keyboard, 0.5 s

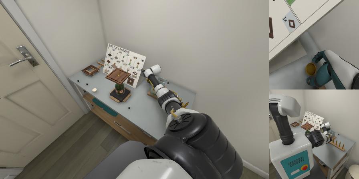R 174 647 702, 0 100 0, 7 0 100, 60, tips 14 9 125, 24 84 125, 7 84 125, -10 40 66, -21 39 59. Base. Head -41 46. Camera 1401, 3 75 66, 100 -4 0

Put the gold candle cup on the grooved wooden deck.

> f6 w1 x7 thumb 1 6 0 index 0 -5 0 middle 0 -5 0
